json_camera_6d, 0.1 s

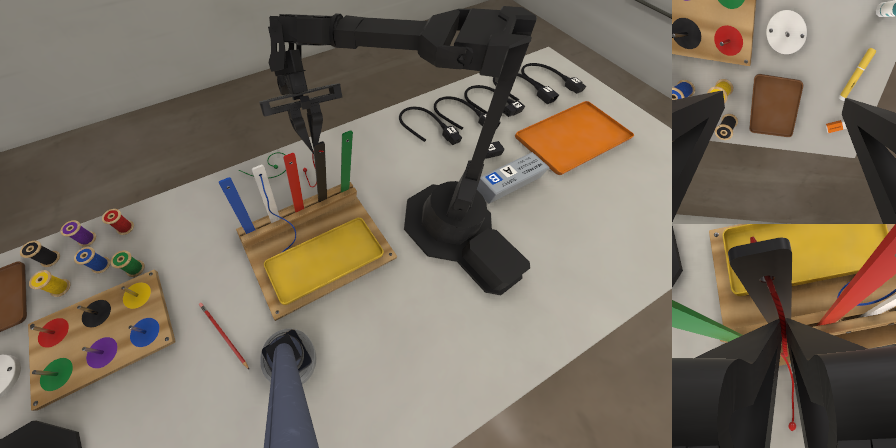R -47 -153 611, 20 87 45, -94 30 -17, 2. L -646 112 316, 0 52 85, -83 47 -29, 66. Camera 651, 0 -50 -87
{"right": {"position": [-0.047, -0.153, 0.611], "rotation": [0.280, 0.388, -0.878, -0.939, 0.299, -0.168], "gripper": 0.002}, "left": {"position": [-0.646, 0.112, 0.316], "rotation": [0.557, 0.708, -0.434, -0.831, 0.475, -0.291], "gripper": 0.066}}

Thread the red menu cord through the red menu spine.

{"right": {"position": [-0.047, -0.154, 0.611], "rotation": [0.277, 0.405, -0.871, -0.942, 0.293, -0.164], "gripper": 0.002}, "left": {"position": [-0.646, 0.112, 0.316], "rotation": [0.557, 0.708, -0.434, -0.830, 0.476, -0.290], "gripper": 0.066}}
